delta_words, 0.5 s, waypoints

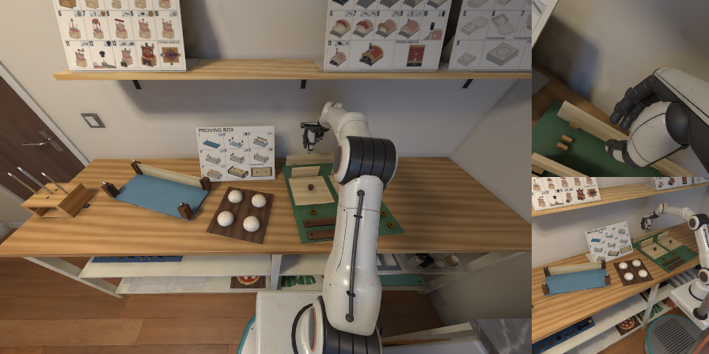R 237 567 818, -1 100 1, -7 -1 100, 26, tips 22 43 177, 33 90 178, 9 90 178, -14 58 93, -31 56 84. Base. Head 0 44. Camera 1615, 0 70 72, 100 0 0

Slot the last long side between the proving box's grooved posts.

R right 84 down 46 away 50 ccw 2 close 1t500500500i500500500m500500500r500500500l500500500 B500500500
